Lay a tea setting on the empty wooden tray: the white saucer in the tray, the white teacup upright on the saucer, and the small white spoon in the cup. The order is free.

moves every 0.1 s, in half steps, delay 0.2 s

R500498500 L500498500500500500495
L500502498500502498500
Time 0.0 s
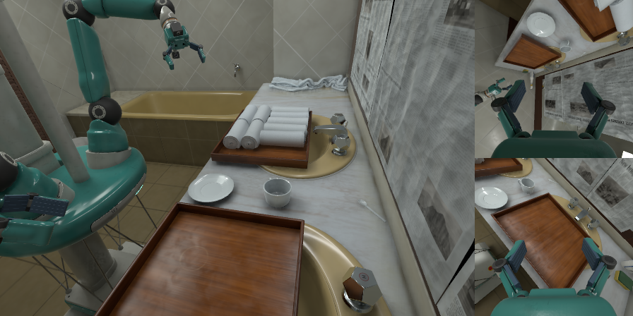C531 R433559310580554525548466419096e339494338 L458536458534568435590496543096e366492491

L499512494501506492484
L501524488503512486500
L500536482502518480487
L500544480503520474500
L502548478505522471485
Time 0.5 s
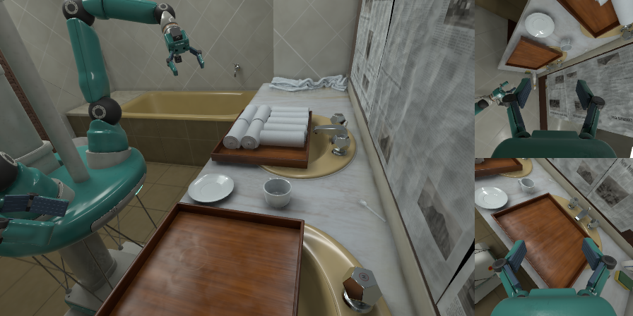C531 R433559310580554525548466419096e339494338 L458541456535566434592488537079e366492491

L500550476505524471500
L500552476505524473487
L502550478505522473500
L502550478505522471500
L500552478507524471500
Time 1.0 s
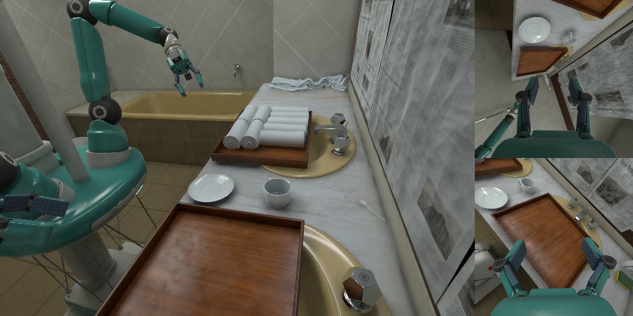C531 R433559310580554525548466419096e339494338 L458555450536560429592463516052e370492491

L500554478507524471500
L502554478507522471500
L500554476507522471500
L500554476509524471500
L500556478509522471474
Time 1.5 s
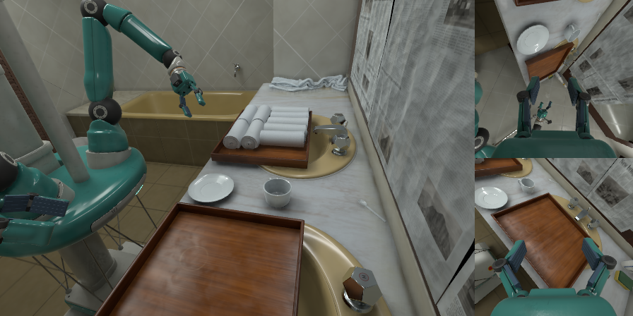C531 R433559310580554525548466419096e339494338 L459570443536554424580440495052e380493492

L500556478509522471500
L500556478509522471500
L500558478509522471500
L500560478509522471500
L500560476511522471500
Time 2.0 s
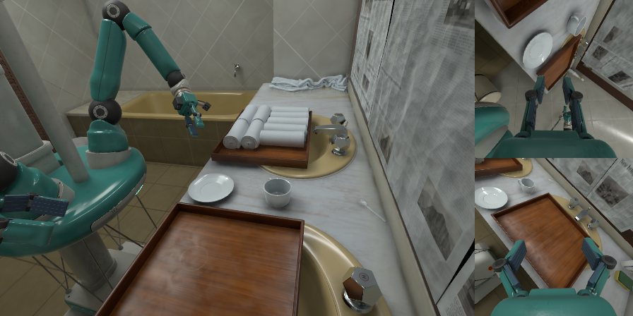C531 R433559310580554525548466419096e339494338 L459586437534551421558422474027e396497494

L502560476511522471500
L500558478509520471500
L500556480509518473500
L500546484510516479500
L501530488507512485500
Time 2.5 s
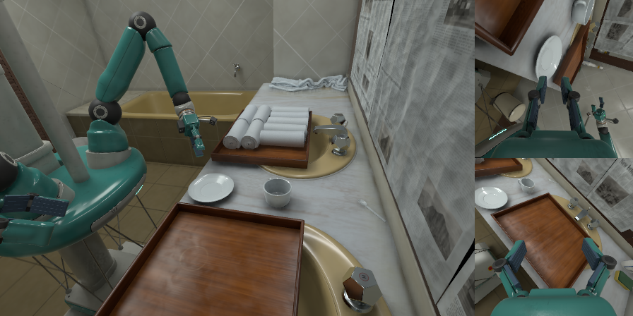C531 R433559310580554525548466419096e339494338 L459603431531550419529414458026e416507495

L499514494503506492500
hold
L498498500
hold
hold
hold
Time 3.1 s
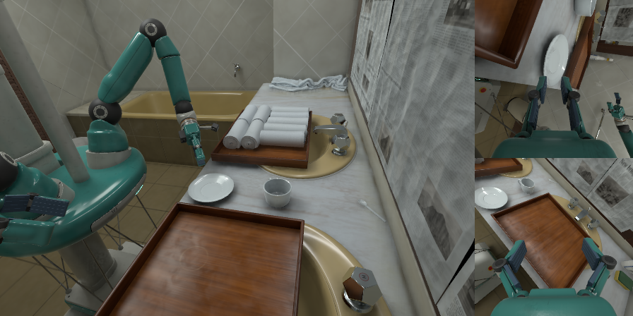C531 R433559310580554525548466419096e339494338 L459610428530550419517413453026e424513494

hold
L500494502
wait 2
L500500498
L501506494
L503514488
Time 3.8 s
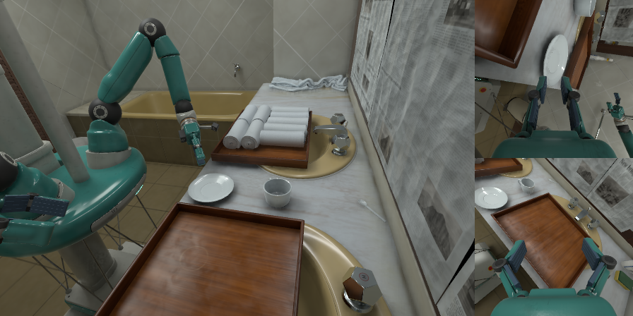C531 R433559310580554525548466419096e339494338 L459609428530550419518413453026e423513494

L508524477
L511530469
L511524467
L511514469
L508504477
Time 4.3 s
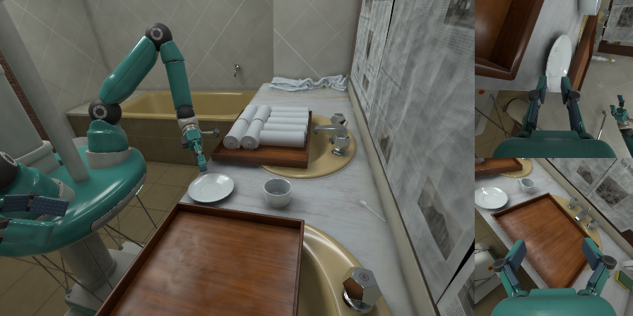C531 R433559310580554525548466419096e339494338 L461615424530550419518413453026e430518491

L504500483
L503498492
hold
hold
L498496500500500498474
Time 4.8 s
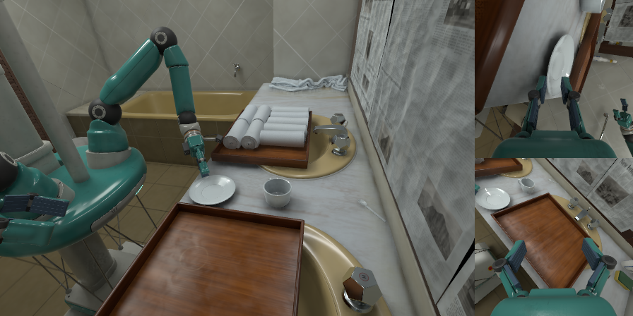C531 R433559310580554525548466419096e339494338 L463617418530550419518413453026e433520487

hold
L500498500500500500500
hold
hold
hold
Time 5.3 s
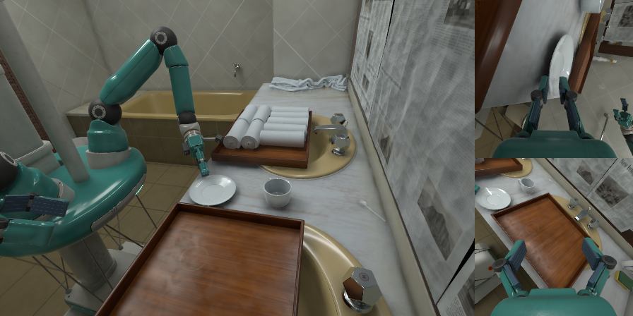C531 R433559310580554525548466419096e339494338 L463617418530550419517413453013e433520487

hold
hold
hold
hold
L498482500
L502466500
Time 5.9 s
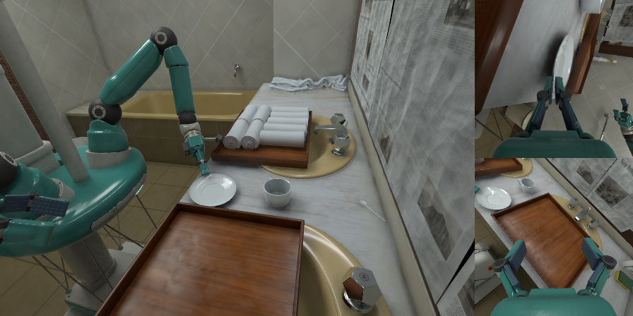C531 R433559310580554525548466419096e339494338 L463617418530550419517413453003e434520487

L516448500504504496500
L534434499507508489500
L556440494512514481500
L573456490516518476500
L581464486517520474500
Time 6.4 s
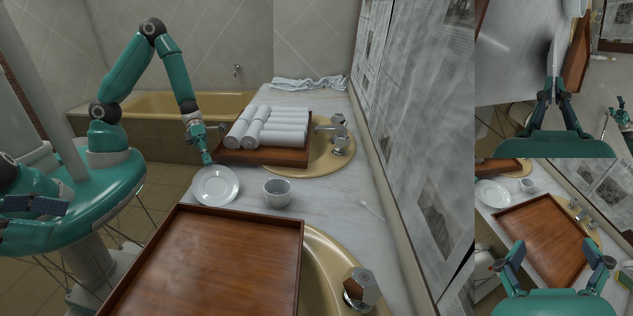C531 R433559310580554525548466419096e339494338 L468605418529552420510415449004e426512486

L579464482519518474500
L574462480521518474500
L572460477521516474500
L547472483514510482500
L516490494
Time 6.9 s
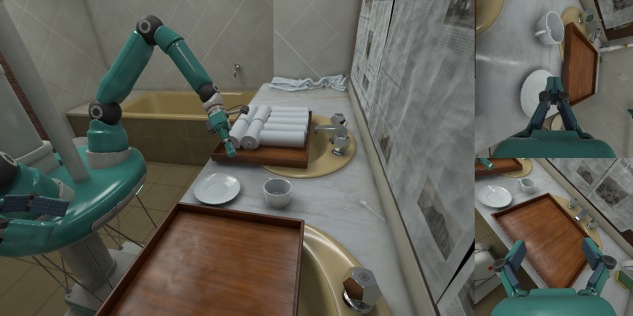C531 R433559310580554525548466419096e339494338 L489595413528559425480427435000e426510481

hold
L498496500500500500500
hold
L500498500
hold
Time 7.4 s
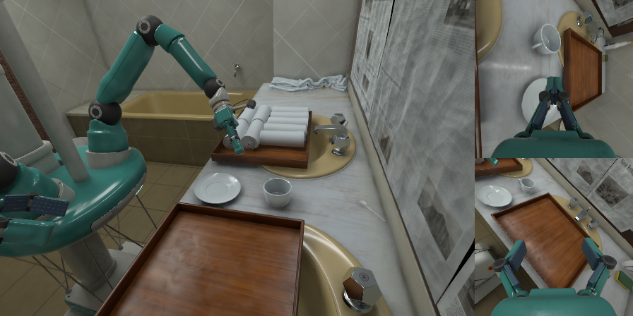C531 R433559310580554525548466419096e339494338 L493593411529561427475431432000e427511478

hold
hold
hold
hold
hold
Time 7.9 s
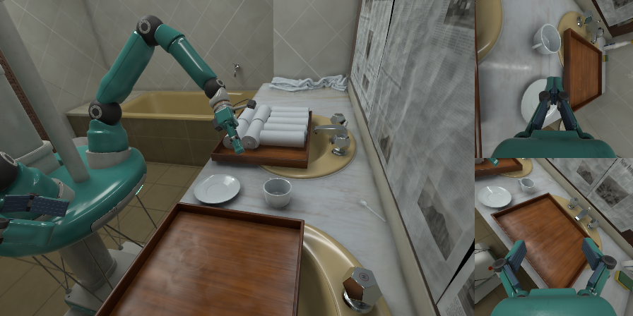C531 R433559310580554525548466419096e339494338 L494593411529561427475431432000e427511478

L490500503498498502510
L479504508495494507512
L462512518489488511500
L446522526486484516500
L439528528484482518500
L435532531482480520514
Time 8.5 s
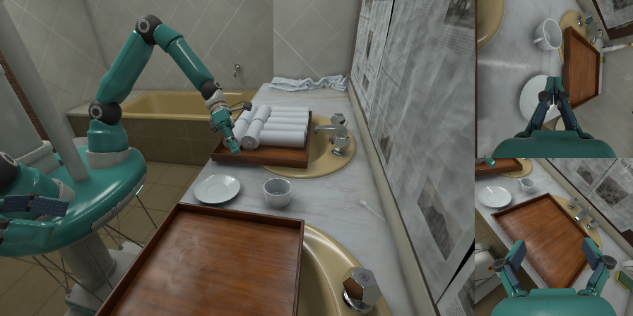C531 R434559310580554525548466419096e339494338 L489595413530560425481427434003e426510480

L433534531482480522500
L433536533482480522500
L439536530484482520500
L446534526488486515500
L462526520491490511500
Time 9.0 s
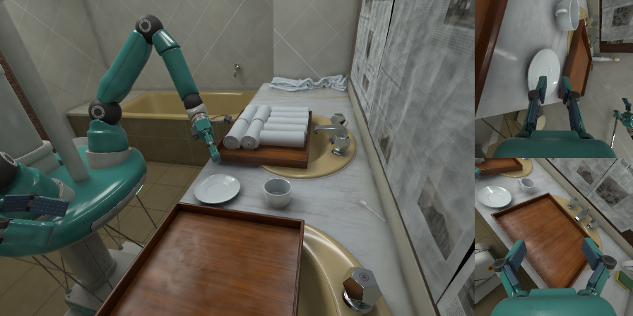C531 R433559310580554525549466419096e339494338 L471604422534553422507416446026e424510488

L475516513493492509500
L488508505
hold
L500498500
hold
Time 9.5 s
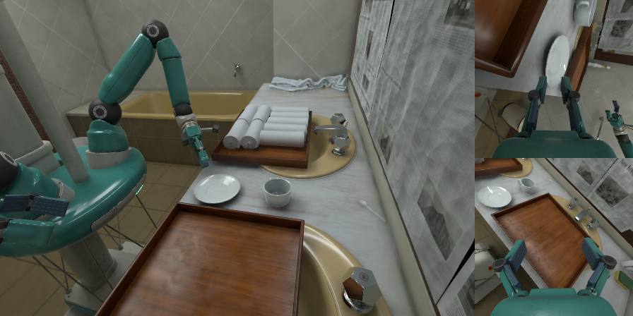C531 R433559310580554525548466419096e339494338 L462611426536549421520413455026e426514492

hold
L502506496
L505516487
L510526479
L513532473
L513524469
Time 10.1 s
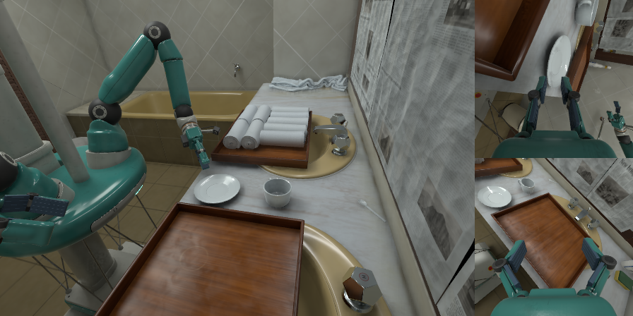C531 R433559310580554525548466419096e339494338 L463613425536550421520413455026e428516492

L513512471
L510504477
L505500485
L501498492
hold
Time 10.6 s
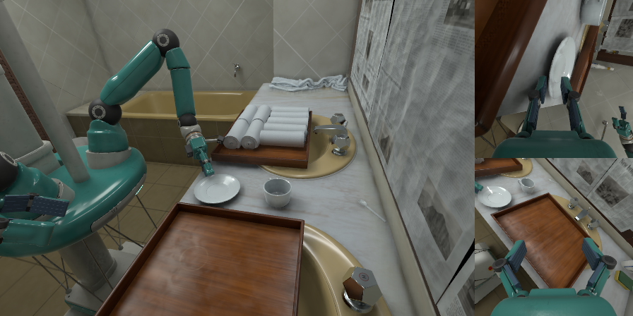C531 R433559310580554525548466419096e339494338 L466619418536550421520413455026e435522486

hold
L500500500500500500474
hold
hold
hold
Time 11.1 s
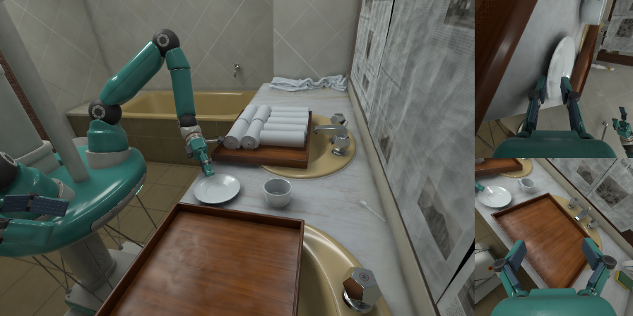C531 R433559310580554525548466419096e339494338 L466619417536550421520413455026e436522485

L500496500
hold
hold
hold
hold
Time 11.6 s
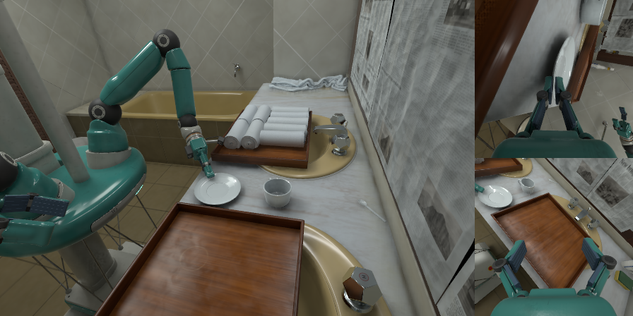C531 R433559310580554525548466419096e339494338 L467619416536550421520413455004e436522485

hold
L500484500
L502466500502502500500
L514444495506506495500
L527432489509510489500
L547438483512516483500
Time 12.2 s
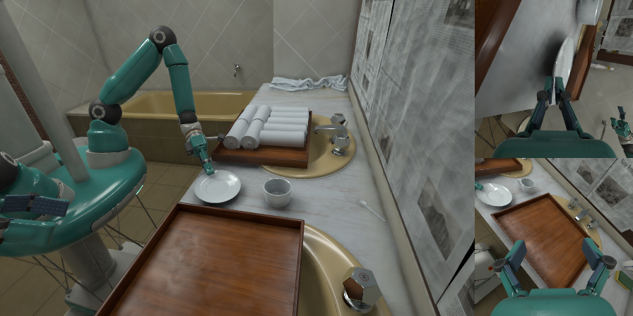C531 R434559310580554525548466419096e339494338 L467614416535551421520414453004e433519485

L558452478516522478500
L564460475518522476500
L566462473520522476500
L566460473520522476500
L566460473522520476500
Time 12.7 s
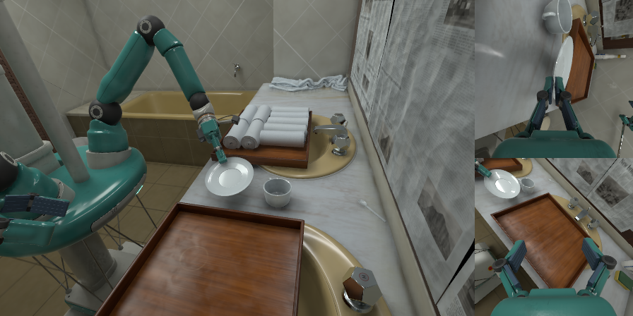C531 R434559310580554525548466419096e339494338 L482601411531557424495421439004e427511481

L566460473522518476500
L567458471522518476500
L567456471522518476500
L567456469523516473500
L569456469523514471500
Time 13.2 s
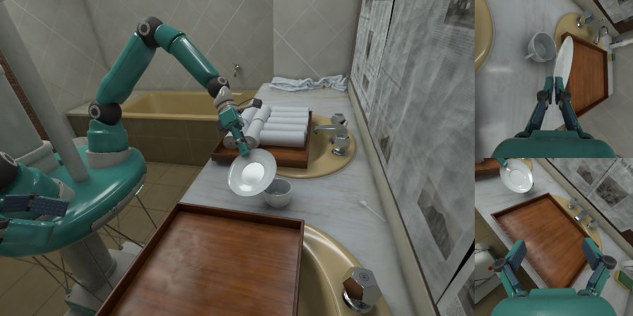C531 R433559310580554525548466419096e339494338 L500591403530566431467440428004e429512473

L569456467523512471500
L567456467523510471500
L565460469523508471500
L557470472523508471500
L548480477525510471500
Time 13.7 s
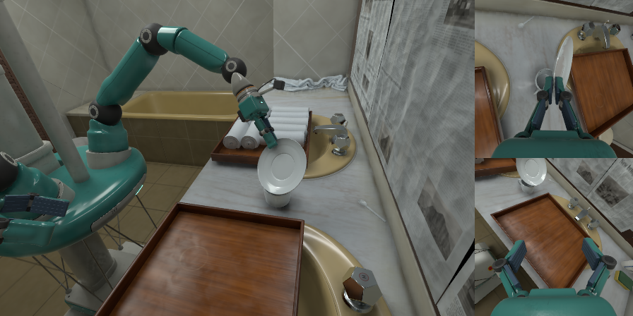C531 R434559310580554525548466419096e339494338 L519580394540572443446469422004e434516461

L542488480525510473500
L539494484525510473500
L533500485525510473500
L531502487525510473500
L529502489525512473500
